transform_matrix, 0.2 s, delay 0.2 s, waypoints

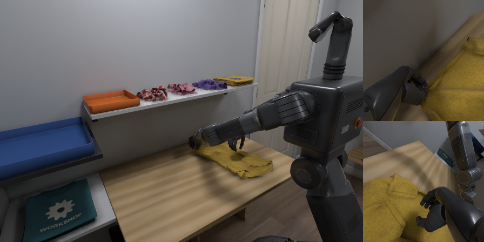R 423 8 873, 0 0 -100, 3 100 0, 30, tips 15 24 124, 21 69 125, 4 69 125, -12 70 122, -27 72 109. L 669 147 815, 20 -5 -98, -95 25 -21, 0, tips 16 -43 122, 21 -56 125, 4 -55 124, -13 -52 122, -27 -55 109. Base. Camera -363 877 1493, 80 -48 -35, -53 -85 -5
right matrix: -1.000 0.029 0.001 0.423 0.029 1.000 -0.001 0.008 -0.001 -0.001 -1.000 0.873; gripper: 0.030; thumb: 0.015 0.024 0.124; index: 0.021 0.069 0.125; middle: 0.004 0.069 0.125; ring: -0.012 0.070 0.122; little: -0.027 0.072 0.109
left matrix: -0.253 -0.946 0.205 0.669 -0.968 0.247 -0.053 0.147 -0.001 -0.212 -0.977 0.815; gripper: 0.000; thumb: 0.016 -0.043 0.122; index: 0.021 -0.056 0.125; middle: 0.004 -0.055 0.124; ring: -0.013 -0.052 0.122; little: -0.027 -0.055 0.109
base: 0.000 0.000 0.000

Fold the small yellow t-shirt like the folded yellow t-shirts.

right matrix: -0.971 -0.240 0.001 0.361 -0.240 0.971 0.000 0.039 -0.001 -0.001 -1.000 0.845; index: 0.021 0.068 0.125; ring: -0.012 0.069 0.122
left matrix: -0.252 -0.947 0.199 0.669 -0.968 0.246 -0.052 0.147 0.000 -0.205 -0.979 0.815; thumb: 0.016 -0.052 0.119; index: 0.021 -0.048 0.122; ring: -0.013 -0.053 0.122; little: -0.028 -0.055 0.109
